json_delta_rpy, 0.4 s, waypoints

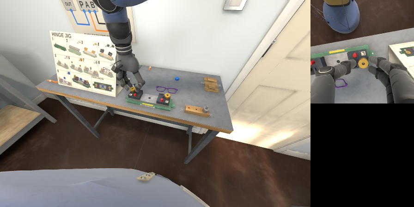R 474 297 79, 1 0 -100, 12 99 0, 33, tips 0 -28 176, 15 27 178, -15 27 178. Base. Camera 128 29 426, 61 25 -75, 38 -93 0

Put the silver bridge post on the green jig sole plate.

{"arm": {"position": {"x": -0.2, "y": 0.2, "z": 0.1}, "rotation": {"roll": 0.1, "pitch": -0.1, "yaw": 0.7}, "grip": 0.23, "thumb": {"thumb_x": 0.0, "thumb_y": -0.8, "thumb_z": 0.8}, "index": {"index_x": 0.0, "index_y": 1.8, "index_z": 0.1}, "middle": {"middle_x": 0.0, "middle_y": 1.4, "middle_z": 0.7}}, "base": {"forward": -0.2, "left": 0.1, "turn_left": 0.0}}
